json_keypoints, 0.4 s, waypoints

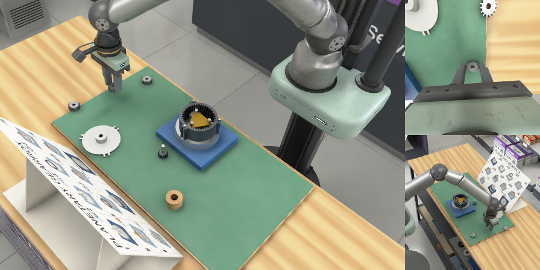R 532 -365 61, 0 1 -100, 0 -100 -1, 32. Camera 1027 360 866, -51 -40 -76, -68 73 8
{"arm": {"points": [531.9, -365.4, 181.1, 532.1, -338.6, 61.3, 532.2, -390.7, 60.9]}}

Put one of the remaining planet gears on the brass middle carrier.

{"arm": {"points": [524.8, -296.4, 237.0, 524.2, -275.2, 117.0, 525.3, -317.3, 117.0]}}
